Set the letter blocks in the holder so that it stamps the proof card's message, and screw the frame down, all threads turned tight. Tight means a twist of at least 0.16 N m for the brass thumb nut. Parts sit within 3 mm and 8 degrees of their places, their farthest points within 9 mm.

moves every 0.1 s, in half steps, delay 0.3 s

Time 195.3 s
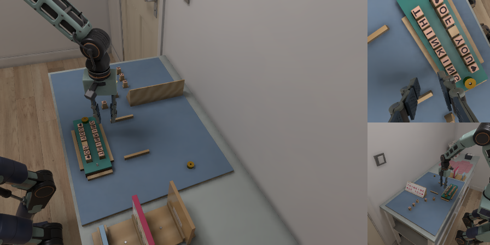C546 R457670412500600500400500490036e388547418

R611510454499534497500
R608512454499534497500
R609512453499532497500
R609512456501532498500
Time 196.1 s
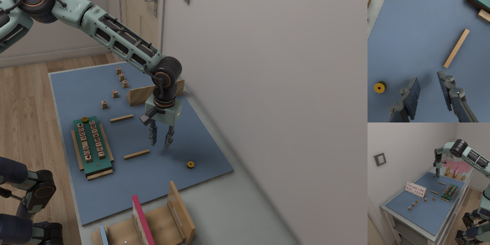C546 R506674392498600499408499540036e427576412

R548514482501512496500
R531512490502506497500
R515506496501504498500
hold
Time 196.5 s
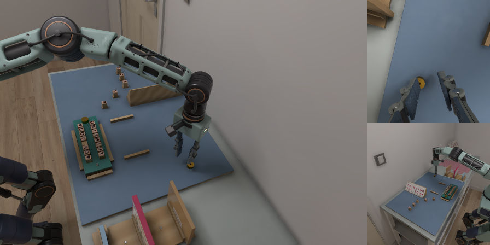C546 R525678383499600499418499557036e441593398

hold
hold
hold
R500520500
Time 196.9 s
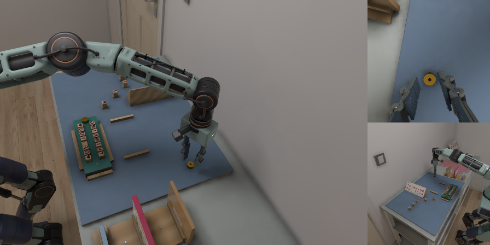C546 R529679382499600500420499560036e444598393

R498538499500502500500
R499538497
R500524500498502499479
R500510500
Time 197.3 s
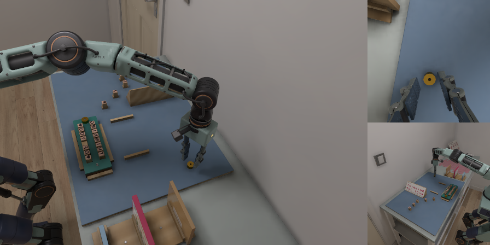C546 R529681382500600500420500560036e444598394

R500502500500500500500
R499500497
hold
hold
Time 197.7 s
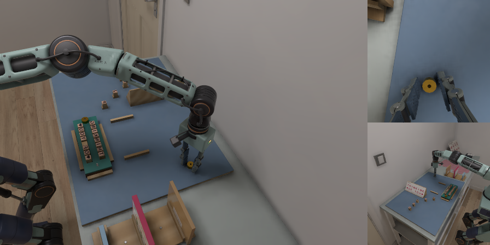C546 R529687382500600499421500561028e444600395

R500498500
R499488502
R496476499500496500500
R479466498500488500500
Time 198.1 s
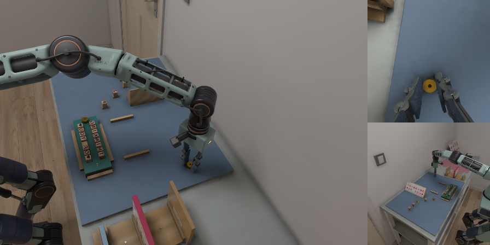C546 R529687381500600500421500561023e444600394

R460460495500476500500e470442538
R432464493500460500500e455424549
R412472491500446500500e444412547
R397480488499436502500
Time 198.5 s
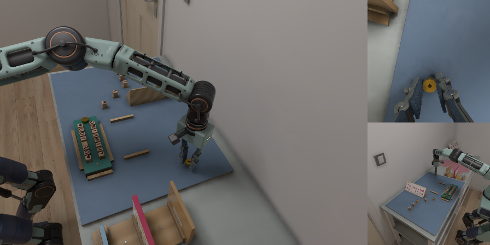C546 R526681381500600500417500556023e442596396

R392486488498432503500
R390490488499430504500
R388492487499428504500
R388494487501426503500
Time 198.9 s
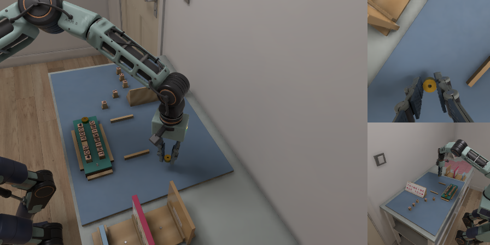C546 R507676379502600500401501517023e430576406

R390494488499426502500
R391496490499428502500
R397498488499434504500e442444471
R412500491499444504500e453458473
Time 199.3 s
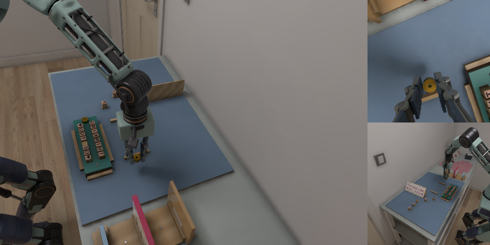C546 R482674376501600500407501463023e416558405

R431502492501456503500e462468474
R453506495499472502500
R473508497499484502500
R489508498
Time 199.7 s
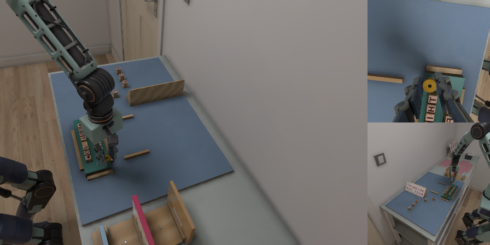C546 R461674374501600500434501425023e403544398

hold
R500502500
hold
hold
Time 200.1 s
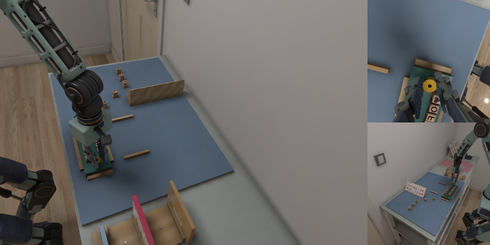C546 R456675373500600500442500418023e399542395

hold
R497502501501504498500
R493504500499506497500
R494506498
R498506499
R500508500
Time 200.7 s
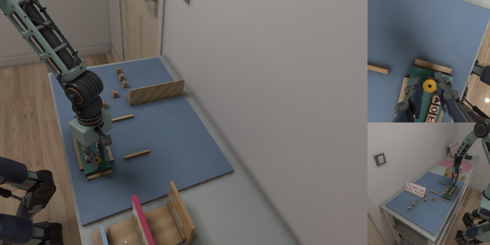C546 R456676373500600500441500419023e399542395

R500508500
R500510500
R500510500
R500508500
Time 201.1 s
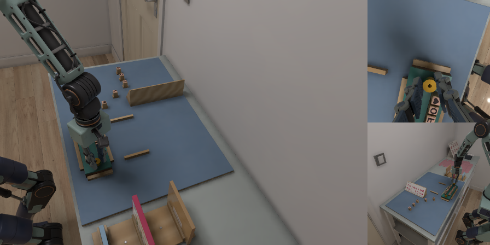C546 R455677373501600500440500420023e400542395

R500508500500506500500
R498506499500530500500
R497506498500556500500
R495506497500582500500
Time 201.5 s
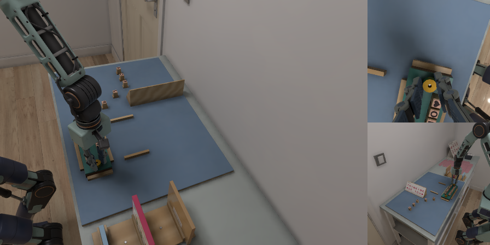C546 R455679373501600500440500420023e401543396

R495506497500598500500
R494506498498602499500
R494506498498596499500e499522548
R496506499500562500500
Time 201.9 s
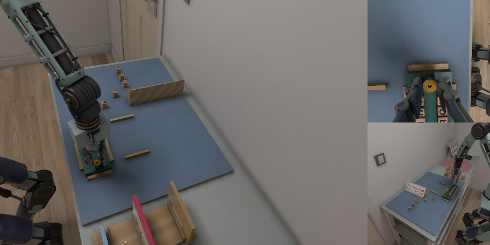C546 R455679373501600500414501449023e401544399

hold
hold
hold
R500506500497502501510
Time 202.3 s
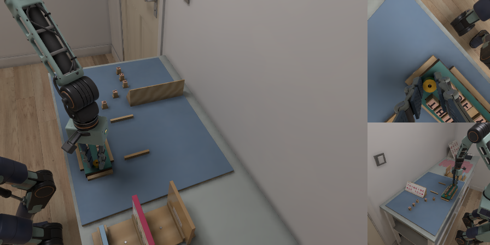C546 R454679372501600500401501510023e401547407

R500506500497502501505
R500502500500500500500
hold
R500496500
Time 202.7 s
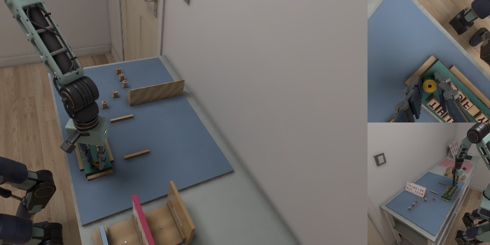C546 R453680372501600499401501512026e401548407

R500492500
R500486500
R500484500
R501486506500474500471
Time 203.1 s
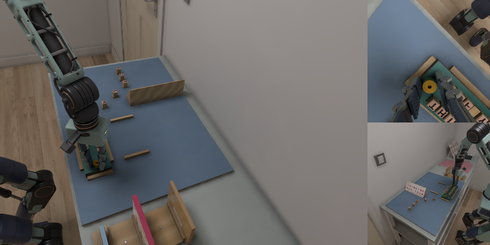C546 R453680372501600499401501512029e401548407

R502494511502430501500
R502500511502398504500
R501500506501390503500
R502500501500388500500
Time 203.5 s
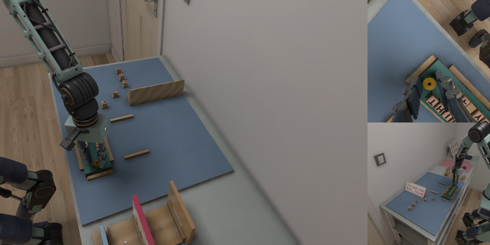C546 R453677373501600499400501505026e399546406

R500500500502388501500e500486461
R500500500502386501500
R500500500502386501500
R498500499500386500500
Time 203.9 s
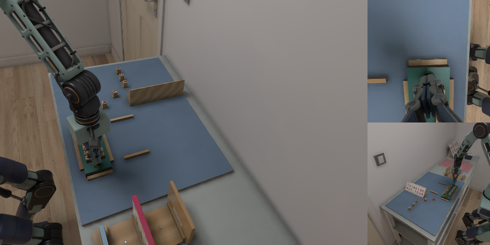C546 R454676374500600500428500431000e399542397

R500500500500388500500
R499500502502388501500e501494474
R500500500502388501500
R500500500500386500500
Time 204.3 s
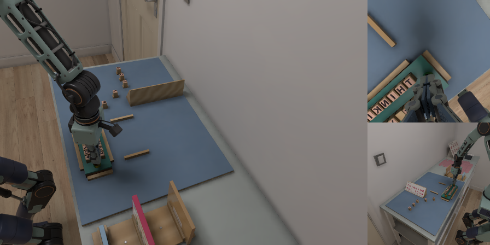C546 R454676374500600500506500400000e399540389

R500500500500388500500
R500502500502390501500
R500500500502388501500
R500500500500388500500
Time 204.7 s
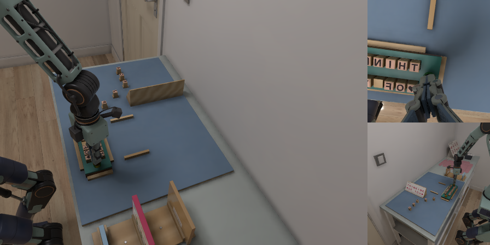C546 R454676374500600500580500440000e399538382

R500500500500388500500
R500502500502388501500
R500504500502388501500e503500481
R500510500500414500500
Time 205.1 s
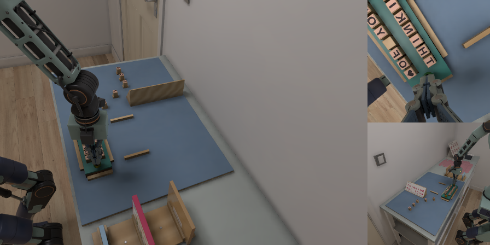C546 R454676374500600500598500520000e399538376

R500518500500458500500
R498518499500518500500
R498516499500574500500
R498516499500610500500
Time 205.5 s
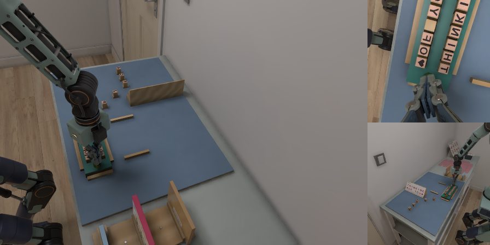C546 R454678374500600500555500583000e400538372

R498516499499620502500
R498516499499620502500
R497516501499622502500e509508540
R497516501499622502500
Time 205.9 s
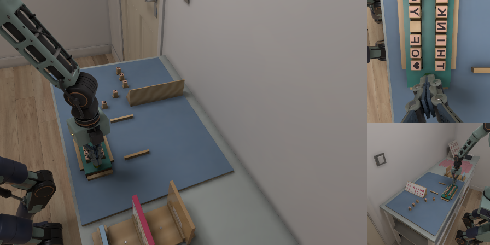C546 R454678374501600500585499553000e400538374

R497516501499620502500
R497516501500622500500
R497516501499622502500
R499516502499624502500
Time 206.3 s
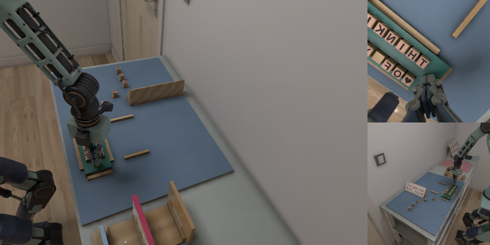C546 R454678374500600500595500468000e401539381

R499516502500622500500e508516546
R499516502500622500500
R499516502499622502500
R501516503500620500500
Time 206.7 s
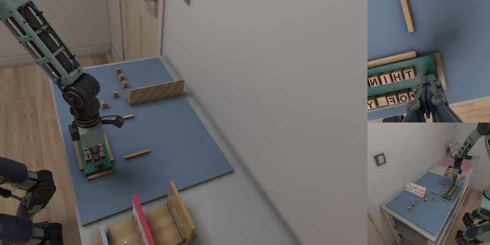C546 R454678374500600500533500406000e400540388

R501516503500620500500
R501516503500622500500
R501514503499622502500e507530558
R501514503500622500500e507536560
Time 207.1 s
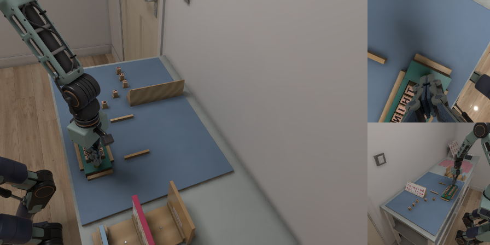C546 R454678374500600500447501415000e400543397

R502514501498622499500e507536558
R502514501500622500500
R502514501500620500500
R502514501497620501500
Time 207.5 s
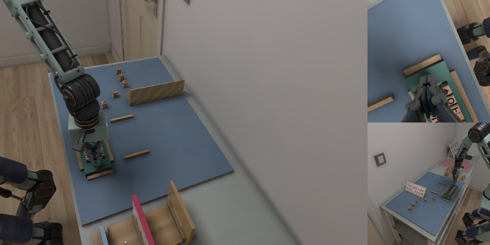C546 R453678374500600500401500489000e400548408

R502514501497622501500
R503514499498620499500e509550552
R503514499500620500500e509552552
R503514499498620499500
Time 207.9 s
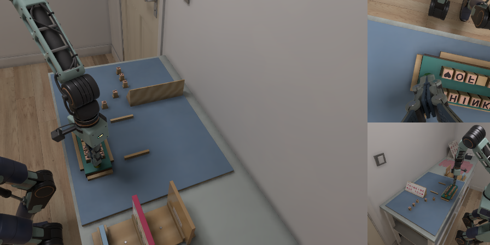C546 R453678374500600500430500571000e400554418

R503514499498622499500
R503514499500596500500
R503512499499548502500
hold
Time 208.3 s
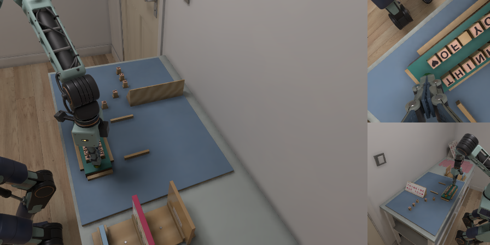C546 R454679374500600500510500599000e401563428

hold
hold
R500502500
R500492500500494500500
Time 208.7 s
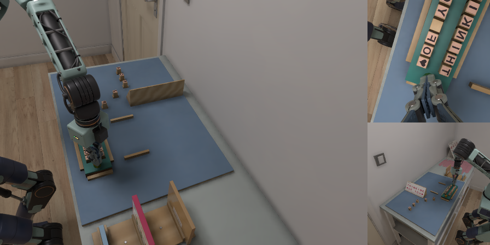C546 R454679374500600500551500586000e402568431

R500490500500452500500e492482490
R503492499500406500500e494468477
R502498501500386500500e495458465
R500500500500382500500
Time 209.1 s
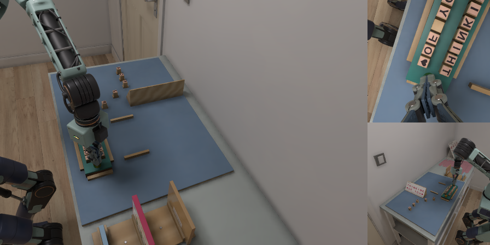C546 R454678374500600500545500589000e401567431

R498500499500382500500
R500500500500382500500
R500500500500384500500e499464456
R500500500500382500500
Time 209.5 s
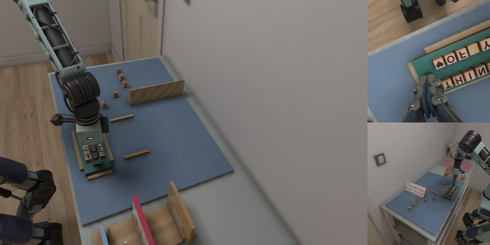C546 R454677374500600500462500592000e400559424

R500500500502382501500
R500500500502382501500
R500500500500382500500
R500500500500382500500e499480458
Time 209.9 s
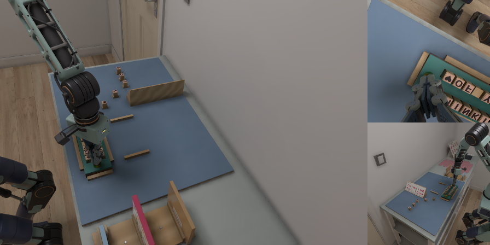C546 R454677374500600500404500528000e399550413

R500500500500382500500
R500502500500384500500
R500500500500382500500
R500500500501384503500
